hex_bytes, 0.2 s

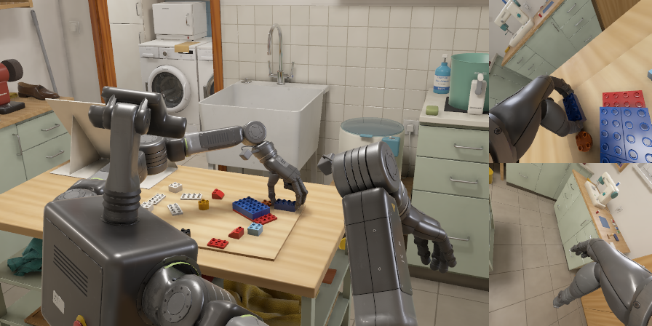R 235 455 688, 0 100 0, 87 0 49, 96, tips 15 -12 123, 21 106 124, 4 106 125, -13 107 122, -28 104 102. L 102 657 1358, 0 100 0, -93 0 38, 57, tips 15 -12 125, 24 -84 126, 7 -85 125, -10 -40 62, -21 -39 56. Base. Camera 687, -1 36 93, 100 3 0

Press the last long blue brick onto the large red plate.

8008008008008008000008008008008008008008008008008008008008008008008008008008008008008FD7FE7F07F680380E8007FD80D7F98018017E97FE7F97F0800800800
